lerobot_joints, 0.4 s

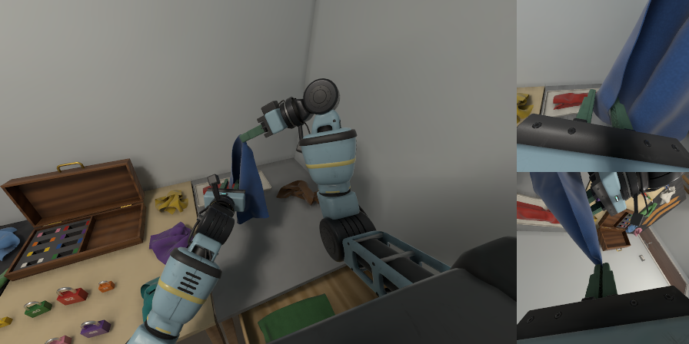R joints 59 7 -2 99 56 -103 173, 546 -132 1221, 43 72 -54, -74 63 24, 3. L joints 35 -9 -39 87 -22 -42 31, 584 -86 1039, 92 -35 -20, -36 -93 -1, 27. Torso joints 519. Base. Head -17 37. Camera 91 -26 1457, 76 -24 -60, -30 -96 0
{"right_j1.pos": 58.8, "right_j2.pos": 7.3, "right_j3.pos": -1.7, "right_j4.pos": 99.2, "right_j5.pos": 55.8, "right_j6.pos": -103.1, "right_j7.pos": 172.8, "right_grip.pos": 2, "left_j1.pos": 34.8, "left_j2.pos": -8.9, "left_j3.pos": -38.7, "left_j4.pos": 87.1, "left_j5.pos": -22.1, "left_j6.pos": -41.8, "left_j7.pos": 30.6, "left_grip.pos": 25, "t1.pos": 519.1, "forward.pos": 0.0, "left.pos": 0.0, "turn_left.pos": 0.0, "pan.pos": -17.2, "tilt.pos": 37.2}

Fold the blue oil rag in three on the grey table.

{"right_j1.pos": 58.8, "right_j2.pos": 7.3, "right_j3.pos": -1.7, "right_j4.pos": 99.2, "right_j5.pos": 55.8, "right_j6.pos": -103.1, "right_j7.pos": 172.9, "right_grip.pos": 3, "left_j1.pos": 34.8, "left_j2.pos": -8.9, "left_j3.pos": -38.7, "left_j4.pos": 87.3, "left_j5.pos": -22.1, "left_j6.pos": -41.8, "left_j7.pos": 30.6, "left_grip.pos": 25, "t1.pos": 519.1, "forward.pos": 0.0, "left.pos": 0.0, "turn_left.pos": 0.0, "pan.pos": -17.2, "tilt.pos": 37.2}
